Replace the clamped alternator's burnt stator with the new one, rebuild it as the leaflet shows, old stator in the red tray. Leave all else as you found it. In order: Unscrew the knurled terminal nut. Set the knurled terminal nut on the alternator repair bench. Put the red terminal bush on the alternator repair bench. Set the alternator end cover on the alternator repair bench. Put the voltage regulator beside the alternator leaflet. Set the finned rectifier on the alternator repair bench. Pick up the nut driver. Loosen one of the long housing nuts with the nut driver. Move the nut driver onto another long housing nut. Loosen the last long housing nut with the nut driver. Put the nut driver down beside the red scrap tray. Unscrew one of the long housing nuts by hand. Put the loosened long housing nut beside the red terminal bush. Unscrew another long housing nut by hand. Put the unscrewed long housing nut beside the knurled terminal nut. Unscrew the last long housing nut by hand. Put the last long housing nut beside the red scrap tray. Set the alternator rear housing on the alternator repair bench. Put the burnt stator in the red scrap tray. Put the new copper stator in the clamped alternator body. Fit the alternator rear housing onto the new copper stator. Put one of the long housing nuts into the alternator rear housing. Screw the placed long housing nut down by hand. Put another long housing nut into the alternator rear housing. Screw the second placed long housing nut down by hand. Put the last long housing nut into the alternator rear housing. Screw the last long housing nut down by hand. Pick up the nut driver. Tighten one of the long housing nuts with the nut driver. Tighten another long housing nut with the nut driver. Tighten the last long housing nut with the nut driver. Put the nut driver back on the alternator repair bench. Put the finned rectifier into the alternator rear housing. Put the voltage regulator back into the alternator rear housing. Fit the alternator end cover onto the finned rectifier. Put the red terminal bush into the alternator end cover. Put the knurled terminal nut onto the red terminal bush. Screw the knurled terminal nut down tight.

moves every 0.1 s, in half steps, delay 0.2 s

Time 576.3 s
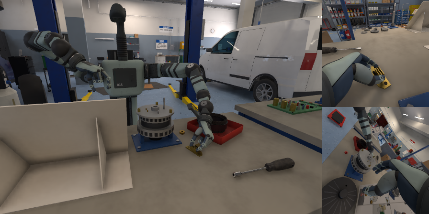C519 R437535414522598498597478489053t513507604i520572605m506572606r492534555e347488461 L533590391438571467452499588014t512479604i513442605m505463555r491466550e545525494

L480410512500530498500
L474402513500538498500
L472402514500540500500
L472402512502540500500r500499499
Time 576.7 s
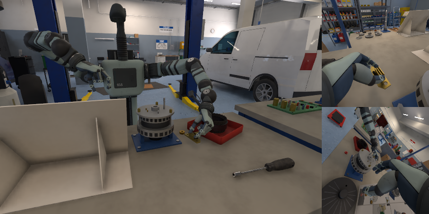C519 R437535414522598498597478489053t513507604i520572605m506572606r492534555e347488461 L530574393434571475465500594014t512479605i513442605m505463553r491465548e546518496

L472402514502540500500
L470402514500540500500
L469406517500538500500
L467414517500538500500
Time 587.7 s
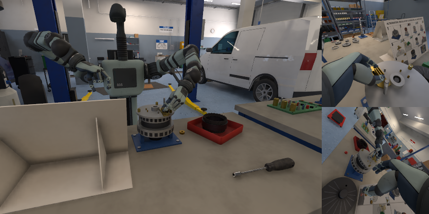C519 R437535414522598498597478489053t513507604i520572605m506572606r492534555e347488461 L502554405429570495493500600013t513478604i512441605m505463559r492466553e542500501

L498486500
L500472500m500500498r500500498
L500454500
L500444500
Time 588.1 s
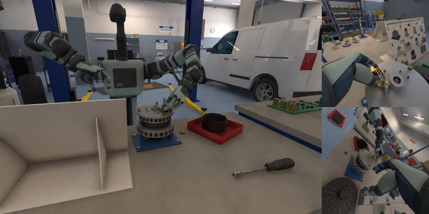C519 R437535414522598498597478489053t513507604i520572605m506572606r492534555e347488461 L502552404429570495493500600013t512479604i512441605m505463556r492466550e542499501

L500440500500502500500m500500498r500499498
L500442502500506500500
L497458505500516500500
L495478505500528500500
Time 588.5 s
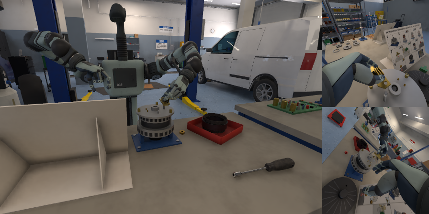C519 R437535414522598498597478489053t513507604i520572605m506572606r492534555e347488461 L502541404429570496494500600014t512479604i512441605m505463554r492465548e541495503

L495494507500534500500m500499499r500499499
L496500509498536500500
L494500509498538500500
L492500510500538500500
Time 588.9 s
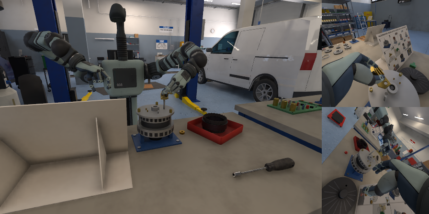C519 R437535414522598498597478489053t513507604i520572605m506572606r492534555e347488461 L502537405429570510514500599014t512478604i512441605m505463553r492464547e539496499

L492500510500538500500
L492500510500536500500
L494500509500528500500
L496500509500520500500
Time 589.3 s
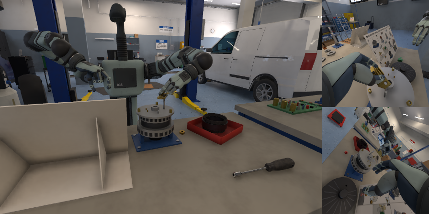C519 R437535414522598498597478489053t513507604i520572605m506572606r492534555e347488461 L500537407434570529541500591014t512478604i512441605m505462553r492464547e536502491

L499498506500512500500
L499498504
hold
hold
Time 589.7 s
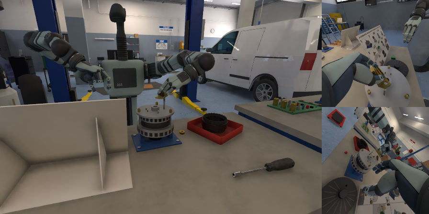C519 R437535414522598498597478489053t513507604i520572605m506572606r492534555e347488461 L500537408439570537552500585014t512478604i512441605m505462553r492464547e532507486

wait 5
L501500504
hold
hold
hold
L497504507495502495500
L495510507492506489500
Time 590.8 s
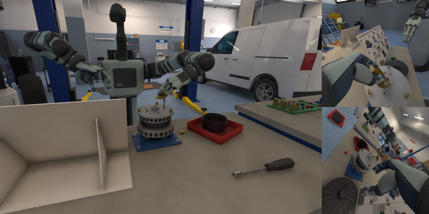C519 R437535414522598498597478489053t513507604i520572605m506572606r492534555e347488461 L500537408439570537552500585014t512478604i512441605m505462553r492464547e532507486

L495512507493506487500
L497516505496504491500
L499518504
L499520504
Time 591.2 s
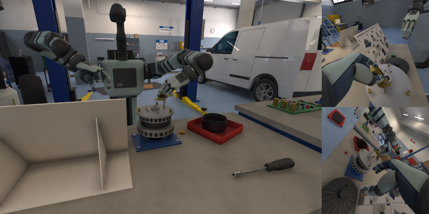C519 R437535414522598498597478489053t513507604i520572605m506572606r492534555e347488461 L500539409444575536555500584014t512478604i512441605m505462553r492464547e532505486

L501512504
hold
hold
hold
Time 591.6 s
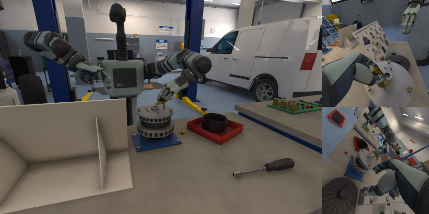C519 R437535414522598498597478489053t513507604i520572605m506572606r492534555e347488461 L500543409446576536555500583014t512478604i512441605m505462553r492464547e532506486

L498508502
L498518502
L499524504
L499524504
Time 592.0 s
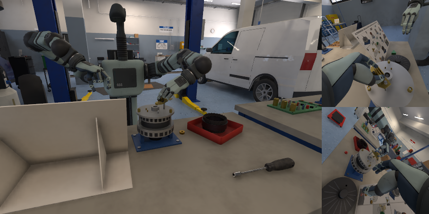C519 R437535414522598498597478489053t513507604i520572605m506572606r492534555e347488461 L500544409445576536555500583014t512478604i512441605m505462553r492464547e532506486

L499524504
L501524504
L500524502
L498522502
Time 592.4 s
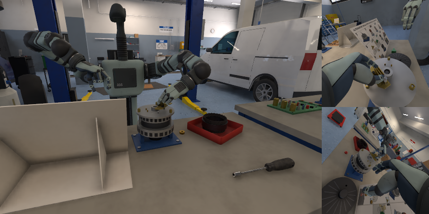C519 R437535414522598498597478489053t513507604i520572605m506572606r492534555e347488461 L499548409445576536555500583014t512478604i512441605m505462553r492464547e533508486

L499512504
hold
hold
L498502502
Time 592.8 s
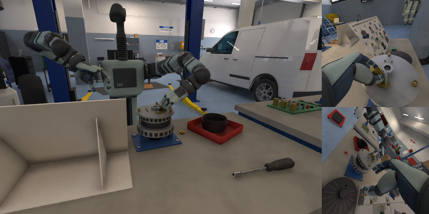C519 R437535414522598498597478489053t513507604i520572605m506572606r492534555e347488461 L499553409445576536555500583014t512478604i512441605m505462553r492464547e533509486

L498504502t502488497i502512497
L499504504t500496499i500504499
Lt499500500i500499500
Lt499501500
hold
